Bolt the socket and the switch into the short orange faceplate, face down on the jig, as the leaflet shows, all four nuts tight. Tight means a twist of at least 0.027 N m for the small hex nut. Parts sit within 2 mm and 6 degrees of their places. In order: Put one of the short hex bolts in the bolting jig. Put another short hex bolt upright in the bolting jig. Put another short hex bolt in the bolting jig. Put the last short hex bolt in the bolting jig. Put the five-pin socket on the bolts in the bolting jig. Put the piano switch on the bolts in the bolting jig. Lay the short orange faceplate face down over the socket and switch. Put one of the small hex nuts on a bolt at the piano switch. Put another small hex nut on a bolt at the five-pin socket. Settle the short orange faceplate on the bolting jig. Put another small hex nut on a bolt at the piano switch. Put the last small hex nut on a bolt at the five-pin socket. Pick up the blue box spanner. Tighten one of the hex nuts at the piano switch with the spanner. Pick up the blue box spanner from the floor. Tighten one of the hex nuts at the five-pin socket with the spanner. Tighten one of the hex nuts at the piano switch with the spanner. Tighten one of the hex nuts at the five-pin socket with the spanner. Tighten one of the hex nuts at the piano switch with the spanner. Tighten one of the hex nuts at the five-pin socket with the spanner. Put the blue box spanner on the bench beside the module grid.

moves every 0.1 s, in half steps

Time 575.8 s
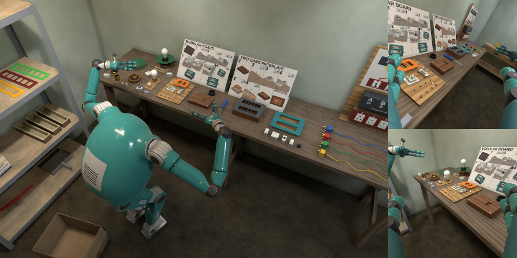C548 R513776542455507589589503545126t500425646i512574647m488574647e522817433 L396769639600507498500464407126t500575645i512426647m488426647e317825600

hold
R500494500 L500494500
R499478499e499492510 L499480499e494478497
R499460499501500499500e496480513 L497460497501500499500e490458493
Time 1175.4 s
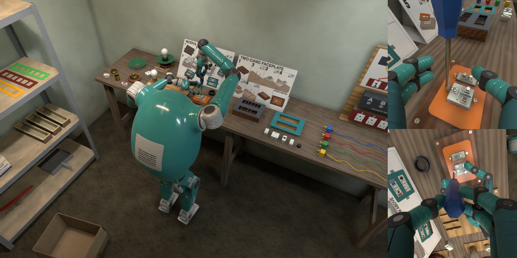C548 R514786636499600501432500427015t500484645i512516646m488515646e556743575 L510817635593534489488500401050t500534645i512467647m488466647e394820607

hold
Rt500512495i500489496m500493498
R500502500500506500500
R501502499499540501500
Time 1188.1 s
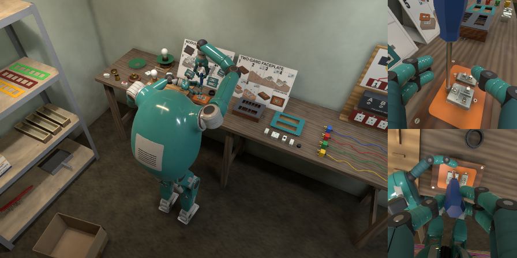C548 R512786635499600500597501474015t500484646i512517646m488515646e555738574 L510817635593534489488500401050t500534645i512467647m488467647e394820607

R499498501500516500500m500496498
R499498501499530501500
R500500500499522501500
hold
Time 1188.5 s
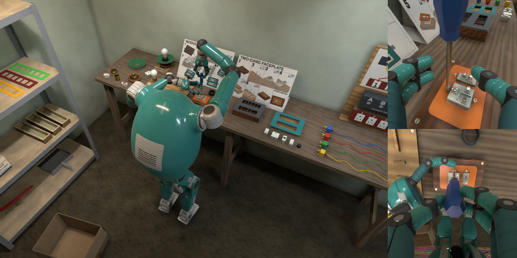C548 R512786635498600499592501461015t500484646i512517646m488516646e555738575 L510817635593534489488500401050t500534645i512467647m488467647e394820607

hold
hold
R500496500500496500500
R500494500500488500500
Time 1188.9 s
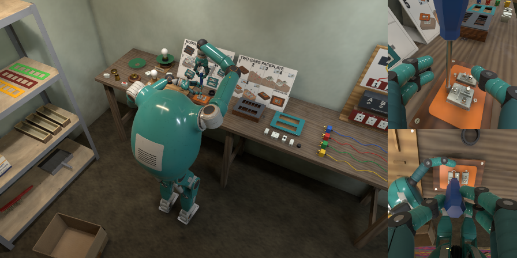C548 R512786635498600499593501462015t500484646i512517646m488516646e555738574 L510817635593534489488500401050t500534645i512467647m488467647e394820607

R499496499501452499500
R498498496501412499500
R501500496499394499500i500491497m500495498
R503500497500392497500t500511496m500494498e501498499
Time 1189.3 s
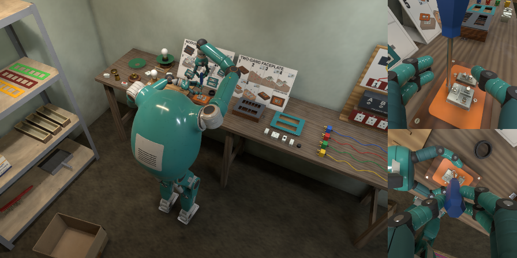C548 R512785634499600499599501515015t500484646i512517646m488516646e555739575 L510817635593534489488500401050t500534645i512467647m488467647e394820607

R503500497501392499500t500512495i500490497m500493498
R504498496500390500500t500513495i500489497
R504502496499390499500i500489496
R503500500501392499500t500512495
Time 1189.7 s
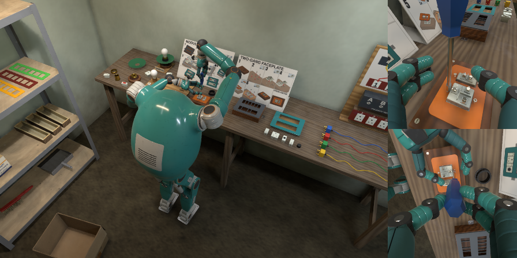C548 R513785633500600500547500588015t500485645i512517646m488515646e556740574 L510817635593534489488500401050t500534645i512467647m488467647e394820607

R503500500501392499500
R504500498499392499500e503500497
R504500501499390499500
R503500503501390499500
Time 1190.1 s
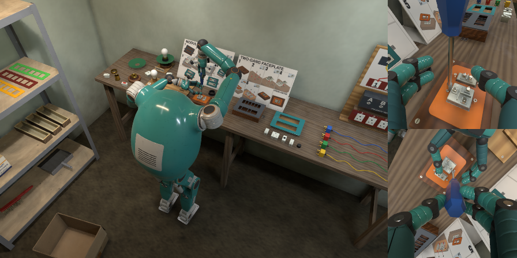C548 R514785634500600500468500595015t500485645i512517646m488515646e557740574 L510817635593534489488500401050t500534645i512467647m488467647e394820607

R503502503501390499500
R503500503501392499500
R502500504500392500500e500498500
R502500504499390499500
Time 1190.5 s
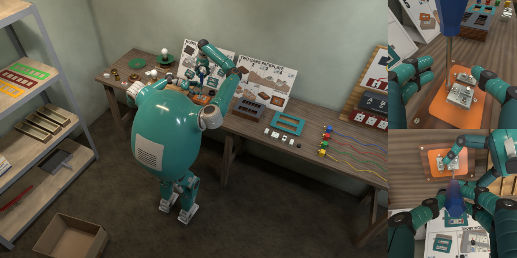C548 R514785634499600501414499551015t500485645i512517646m488515646e557742574 L510817635593534489488500401050t500534645i512467647m488467647e394820606

R502500504500390497500
R499500504501392499500
R499498504501392499500
R499498504501392499500e497498503
